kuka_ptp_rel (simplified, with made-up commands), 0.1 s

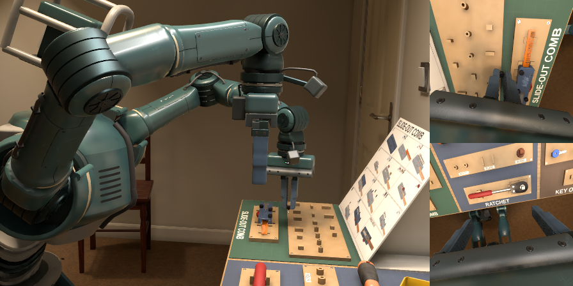R joints 144 39 -117 95 -50 98 -132, 414 -202 251, 0 0 -100, 0 -100 0, 110. L joints 122 39 -123 93 114 -78 121, 496 215 69, 1 0 -100, -97 23 -1, 9. Torso joints 256. Base. Camera 403 -1007 432, -7 98 -18, 100 8 2

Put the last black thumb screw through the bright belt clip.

R: PTP_REL {A1 -0.03, A2 0.07, A3 -0.03, A4 0.14, A5 -0.05, A6 -0.10, A7 0.04}
L: PTP_REL {A1 0.70, A2 3.98, A3 -0.32, A4 1.72, A5 -1.10, A6 -1.12, A7 6.68}
L: GRIP(0.2)
